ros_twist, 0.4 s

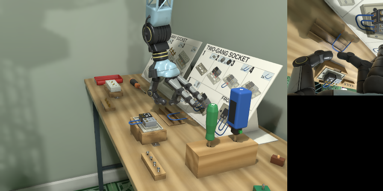R 665 -42 65, 2 -21 -98, 12 -97 21, 10, tips 0 -18 158, 30 124 157, 0 16 160, -30 125 157. Camera -110 -606 459, 70 62 -35, 66 -75 0

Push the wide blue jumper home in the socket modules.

twist: {linear: {x: 0.009, y: -0.001, z: -0.060}, angular: {x: 0.01, y: 0.00, z: 0.00}}
gripper: {position: 0.010}
thumb: {thumb_x: 0.000, thumb_y: 0.000, thumb_z: 0.000}
index: {index_x: 0.000, index_y: 0.000, index_z: 0.000}
middle: {middle_x: 0.000, middle_y: 0.000, middle_z: 0.000}
ring: {ring_x: 0.000, ring_y: 0.000, ring_z: 0.000}
